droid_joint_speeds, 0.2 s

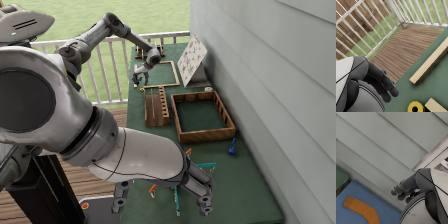R joints 6 97 43 112 99 -99 28, 444 -530 547, 0 0 -100, 100 0 0, 104, tips 9 -10 133, 25 112 135, 7 113 135, -11 113 131. L joints 75 87 -124 70 -74 80 -27, 375 686 73, -1 -1 -100, 96 -27 -1, 40, tips 14 -23 134, 26 -79 136, 7 -79 136, -11 -43 71. Torso joints 771. Base. Camera 451 -730 852, 6 80 -59, 99 -10 -4

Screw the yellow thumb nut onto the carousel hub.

[0.00, 0.00, -0.01, 0.00, 0.00, 0.01, 0.00, 0.00, 0.000, 0.000, 0.000, 0.000, 0.000, 0.000, 0.000, 0.000, 0.000, 0.000, 0.000, 0.000, -0.08, -0.06, 0.00, -0.06, 0.04, -0.05, 0.01, 0.61, 0.000, 0.000, 0.000, 0.000, 0.000, 0.000, 0.000, 0.000, 0.000, 0.000, 0.000, 0.000, 0.000, 0.000, 0.000, 0.00]
